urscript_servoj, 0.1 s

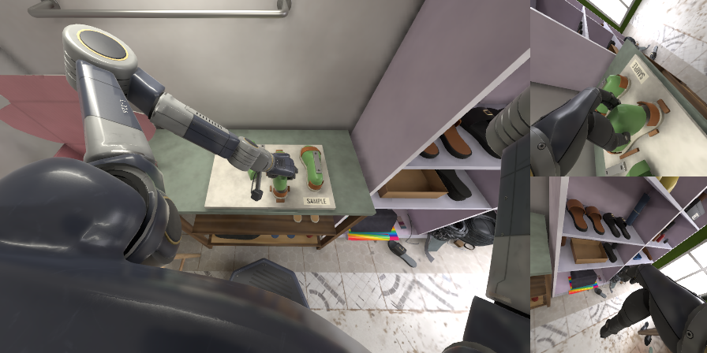R joints 3 112 72 124 -79 -107 -101, 283 -442 328, 9 4 -100, 92 -38 7, 96, tips 15 -12 123, 21 106 124, 4 106 125, -13 107 122, -28 104 102. L joints 43 101 -128 116 -153 26 -133, 440 115 103, 30 16 -94, -44 90 1, 42, tips 15 -18 124, 24 -75 125, 7 -75 125, -10 -43 56, -22 -41 51. Torso joints 621. Base. Head 23 57. Camera 97 28 648, 49 21 -84, 40 -92 0
servoj([0.0564, 1.9497, 1.2597, 2.1668, -1.3753, -1.8616, -1.7604]) # right
rq_move(0) # right
set_thumb([0.015, -0.012, 0.123]) # right
set_index([0.021, 0.106, 0.124]) # right
set_middle([0.004, 0.106, 0.125]) # right
set_ring([-0.013, 0.107, 0.122]) # right
set_little([-0.028, 0.104, 0.102]) # right
servoj([0.7518, 1.7564, -2.2311, 2.0299, -2.6708, 0.4535, -2.3139]) # left
rq_move(144) # left
set_thumb([0.015, -0.018, 0.124]) # left
set_index([0.024, -0.075, 0.125]) # left
set_middle([0.007, -0.075, 0.125]) # left
set_ring([-0.010, -0.043, 0.056]) # left
set_little([-0.022, -0.041, 0.051]) # left
set_torso([0.621])
set_base([0.000, 0.000, 0.0000])
set_head([0.4074, 1.0027])

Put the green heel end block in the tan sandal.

servoj([0.0571, 1.9493, 1.2612, 2.1680, -1.3742, -1.8612, -1.7627]) # right
servoj([0.7543, 1.7664, -2.2366, 2.0099, -2.6334, 0.3895, -2.3877]) # left
rq_move(183) # left
set_thumb([0.017, -0.049, 0.115]) # left
set_index([0.022, -0.058, 0.121]) # left
set_middle([0.006, -0.058, 0.120]) # left
set_little([-0.021, -0.041, 0.051]) # left
set_base([0.000, 0.000, 0.0002])
set_head([0.4057, 1.0023])
